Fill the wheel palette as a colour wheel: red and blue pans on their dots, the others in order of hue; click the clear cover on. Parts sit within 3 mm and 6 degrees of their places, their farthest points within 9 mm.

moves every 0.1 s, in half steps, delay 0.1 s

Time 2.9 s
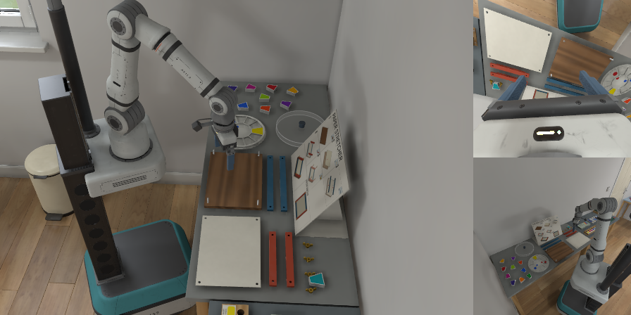C544 R496781539500600500463500593110e424675576

hold
B504500506
B514500520
B525501540
R507502505 B533501557
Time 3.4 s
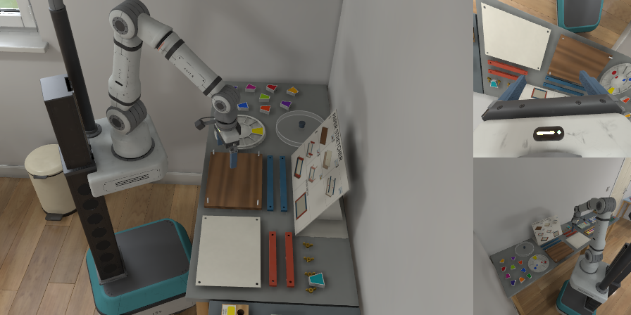C544 R500781543500600500461500592110e427675577

R502500504 B537501569
B536502574
B529502567
B517502550
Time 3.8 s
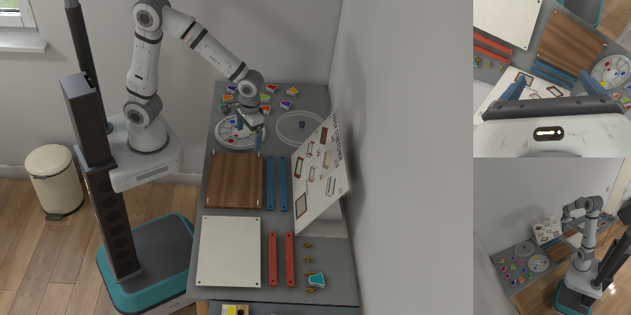C544 R519781565499600500449500586110e441675588

hold
R496500497
R498500496
R502500498
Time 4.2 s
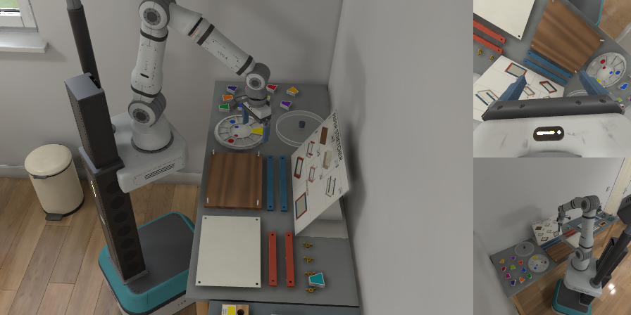C544 R523781571500600500444500583110e445675592

hold
hold
hold
hold
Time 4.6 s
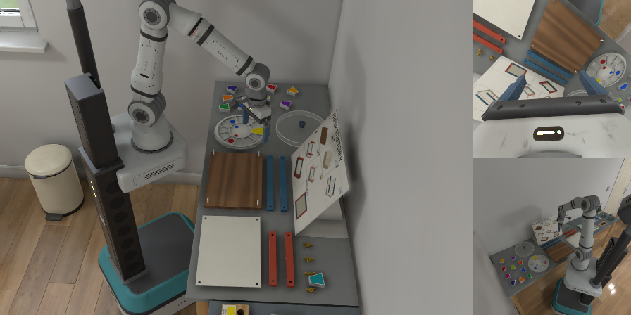C544 R523781571500600500444500583110e445675592

hold
hold
R505506489500506500460 B500500500
R513512476502514498460
R523524455502526496460
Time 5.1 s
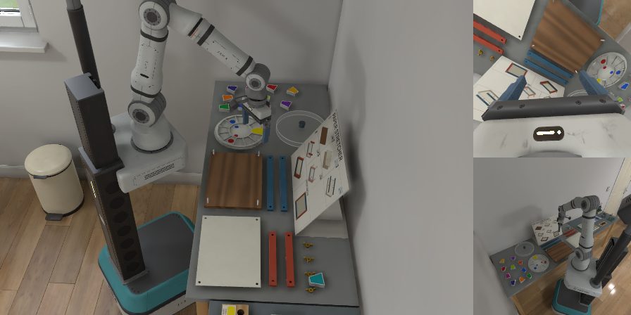C544 R523782570500600500445500584110e445676591

R533536436502538496460
R546548416502550496463
R553556401501558494500
R554560395501562492500
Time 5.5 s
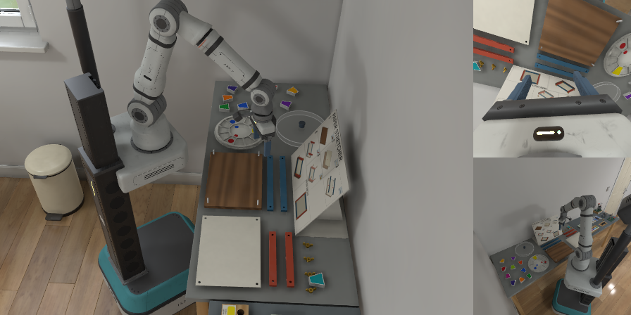C544 R530789557503600501470500595081e456679585

R556558393501562490500
R555558391499562490500
R555560391497564492500
R557560390497564492500
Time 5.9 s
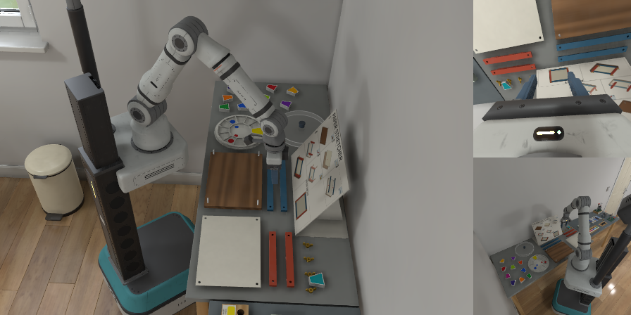C544 R542802534509600499516499599062e471688571

R555558389495562493500
R555558389493562493500
R555558391493564493500
R553560391493564493500
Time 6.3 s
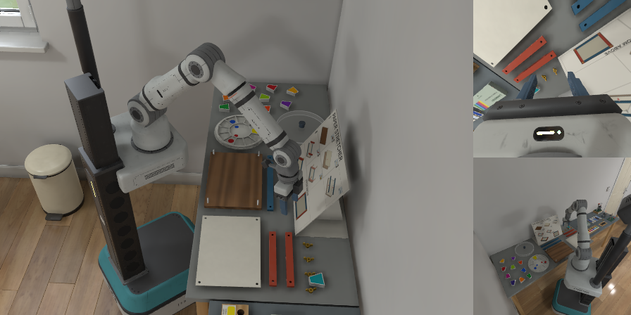C544 R554815510511599491559500580062e484703557

R553560389493564493500
R553560389491562495500
R552558393491560495500
R545556408492554497500
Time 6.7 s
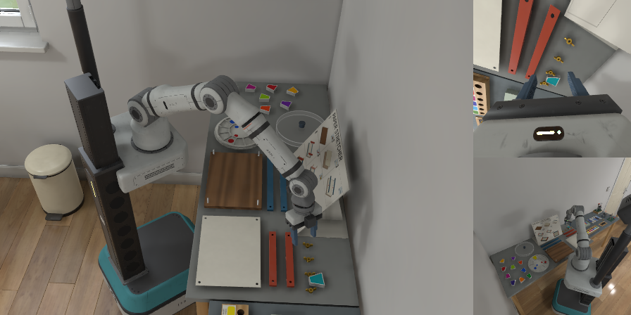C544 R565829486509598482590500544062e495725545

R535548423492544499500
R526534447494530499500
R517520470496520498500
R508506487
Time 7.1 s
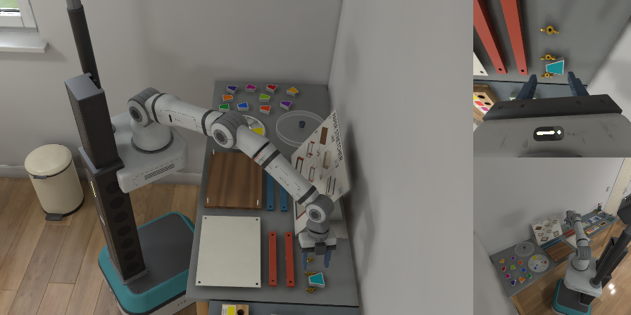C544 R573839469502597476599501512062e502751537

hold
R500498500
hold
hold
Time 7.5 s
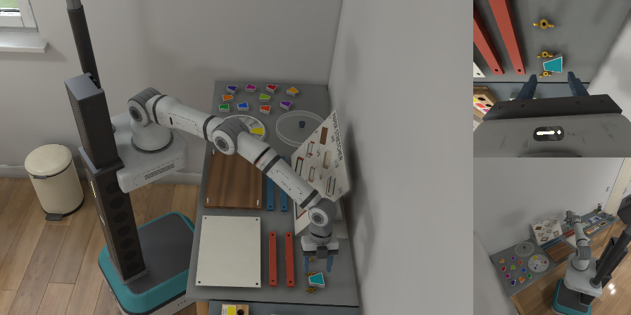C544 R574840467502597474600500508062e502755537

R502514498
R504530498
R504544498
R504548498
